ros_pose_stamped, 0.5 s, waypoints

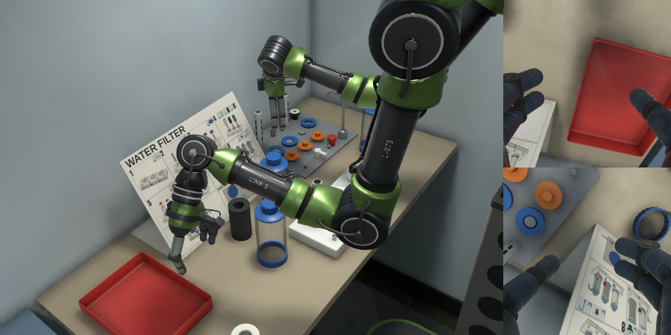R 587 -90 992, -7 5 -100, -71 70 9, 50, tips 0 -34 146, 12 33 147, -12 33 147. L 432 410 970, 1 -4 -100, -16 99 -4, 79, tips 0 49 146, 12 -48 147, -12 -48 147. Base. Camera -190 897 1774, 53 -59 -60, -77 -63 -6
right_pose: {position: {x: 0.5871, y: -0.0903, z: 0.9916}, orientation: {x: 0.385, y: -0.922, z: -0.039, w: 0.021}}
right_gripper: {position: 0.0500}
right_thumb: {thumb_x: 0.0000, thumb_y: -0.0339, thumb_z: 0.1456}
right_index: {index_x: 0.0115, index_y: 0.0335, index_z: 0.1471}
right_middle: {middle_x: -0.0115, middle_y: 0.0328, middle_z: 0.1467}
left_pose: {position: {x: 0.4323, y: 0.4105, z: 0.9697}, orientation: {x: -0.083, y: 0.996, z: -0.020, w: 0.002}}
left_gripper: {position: 0.0793}
left_thumb: {thumb_x: 0.0000, thumb_y: 0.0485, thumb_z: 0.1457}
left_index: {index_x: 0.0115, index_y: -0.0479, index_z: 0.1468}
left_middle: {middle_x: -0.0115, middle_y: -0.0479, middle_z: 0.1468}
base: {forward: 0.0000, left: 0.0000, turn_left: 0.000}

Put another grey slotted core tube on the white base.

right_pose: {position: {x: 0.7215, y: -0.1691, z: 0.9756}, orientation: {x: 0.259, y: -0.965, z: -0.031, w: 0.005}}
right_gripper: {position: 0.0498}
right_thumb: {thumb_x: 0.0000, thumb_y: -0.0337, thumb_z: 0.1457}
right_index: {index_x: 0.0115, index_y: 0.0336, index_z: 0.1470}
right_middle: {middle_x: -0.0115, middle_y: 0.0334, middle_z: 0.1466}
left_pose: {position: {x: 0.4324, y: 0.4102, z: 0.9698}, orientation: {x: -0.083, y: 0.996, z: -0.020, w: 0.002}}
left_gripper: {position: 0.0795}
left_thumb: {thumb_x: 0.0000, thumb_y: 0.0488, thumb_z: 0.1457}
left_index: {index_x: 0.0115, index_y: -0.0480, index_z: 0.1470}
left_middle: {middle_x: -0.0115, middle_y: -0.0480, middle_z: 0.1470}
base: {forward: 0.0001, left: -0.0001, turn_left: 0.000}
